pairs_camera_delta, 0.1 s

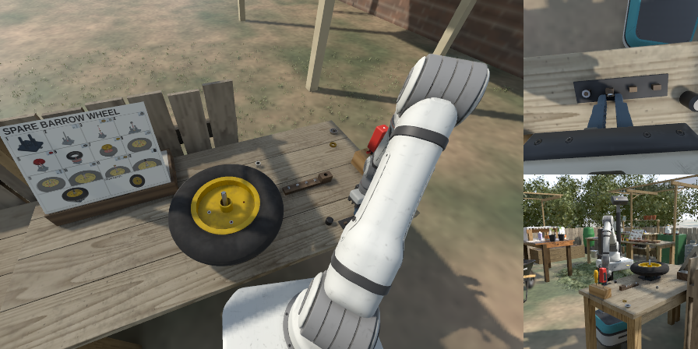R 368 142 858, 4 73 68, -94 26 -22, 13. Base. Head -7 49. Camera 757, 0 -66 -75

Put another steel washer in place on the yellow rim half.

position x=+0 y=+0 z=+0 grip=-4
